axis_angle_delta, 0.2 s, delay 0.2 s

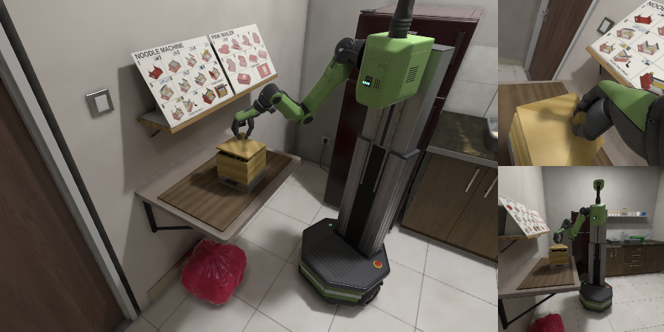R 520 -306 248, 12 -5 -99, 86 -50 13, 15, tips 15 28 124, 25 58 126, 6 60 125, -10 43 55. Base. Camera 1070 610 828, -44 -69 -57, -84 54 -1

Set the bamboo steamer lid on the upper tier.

position: 0.2 0.1 0.0; rotation: 0.00 1.00 -0.06 1.6; gripper: 0.1; thumb: 0.3 1.8 -0.5; index: -0.3 -1.2 -0.5; middle: 0.0 -0.7 -0.3; ring: 0.0 0.0 0.0
base: 0.0 0.0 0.0
